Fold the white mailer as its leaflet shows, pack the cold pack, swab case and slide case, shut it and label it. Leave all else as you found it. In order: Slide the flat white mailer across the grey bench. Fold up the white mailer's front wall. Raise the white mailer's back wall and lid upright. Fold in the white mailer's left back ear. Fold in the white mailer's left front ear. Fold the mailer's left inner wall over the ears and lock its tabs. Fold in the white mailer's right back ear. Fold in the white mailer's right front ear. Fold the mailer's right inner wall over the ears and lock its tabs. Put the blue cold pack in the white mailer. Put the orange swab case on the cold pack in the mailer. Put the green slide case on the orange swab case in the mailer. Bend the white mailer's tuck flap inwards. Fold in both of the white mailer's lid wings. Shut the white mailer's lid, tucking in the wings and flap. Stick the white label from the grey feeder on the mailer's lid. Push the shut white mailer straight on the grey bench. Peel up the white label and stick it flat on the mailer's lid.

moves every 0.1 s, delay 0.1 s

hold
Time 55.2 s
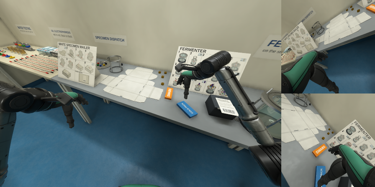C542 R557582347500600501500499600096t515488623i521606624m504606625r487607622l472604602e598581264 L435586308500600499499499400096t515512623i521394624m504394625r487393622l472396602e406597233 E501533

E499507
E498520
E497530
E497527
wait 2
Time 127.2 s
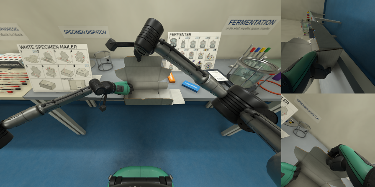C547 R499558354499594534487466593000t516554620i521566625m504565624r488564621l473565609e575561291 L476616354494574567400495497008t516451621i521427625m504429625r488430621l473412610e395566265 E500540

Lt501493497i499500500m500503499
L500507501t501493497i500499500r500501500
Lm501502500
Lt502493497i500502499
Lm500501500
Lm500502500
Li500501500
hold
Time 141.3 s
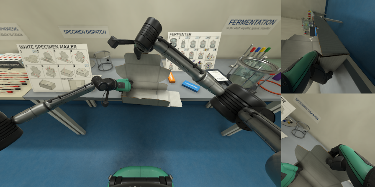C547 R499559359499594534487466593000t517556620i520568625m504565624r487562621l473565609e574560291 L477616359495575566400497496005t515466622i519447625m504445625r488444621l473411609e399567268 E500540

L499502501i500522489m500513494l500499500
Rr500498499 Lm499513494r500507497l499495499
Ll499496499
hold
Rt501526482m501492497r501496499l500499500
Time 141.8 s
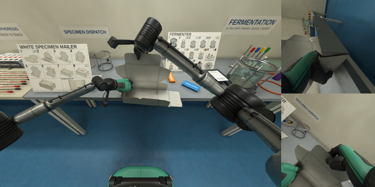C547 R499559359499594534487466593000t517556620i520568625m504565624r488562621l473565609e574560291 L477616359496575566400497497004t516466622i522448625m506447625r488445621l473412610e399567268 E500540

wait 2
Rt500514492i500489497m500496499r500498499 Ll501500500
Rt500501500i500499500m499500500r499500500l500501500
Rt500499500i500501500m500501500r500501500l500502500
Rt500499500i500501500m500502500r500502500l500503500
Rt499498500i500501500m500502500r500503500l500503500
Rt499497500i500502500m500502500r500503500l500503500 L499502501
Rt499485502i500506500m500506500r500506500l500505500
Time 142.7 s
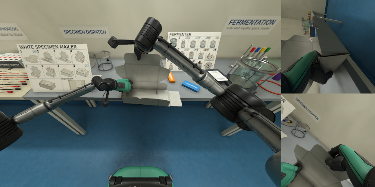C547 R499559360499594534487466593002t517553621i521571625m504568625r488565622l473567609e574560291 L477617360495575566400497497004t516467623i522449625m506447625r488446621l473412610e399567268 E500540

Rt499478503i500507500r500503500l500503500
Rt499480503i500505500m500504500r500501500l500501500
Rt499487501i500501500
Ri500497500m500499500r500498500
Ri500496500m500497500
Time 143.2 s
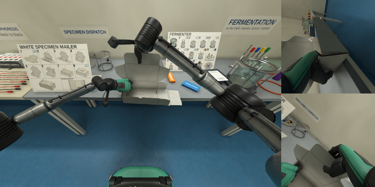C547 R499559360499594534487466593032t515529624i521577625m504574625r488569622l473570609e574560291 L477617360495575566400496496003t516467623i522449625m506447624r488446621l473412610e399567268 E500540

R500497503t500498500i500496500m500496500
R501493507i500496500m500496500
R501487511m500496500
R501481512
R501478505
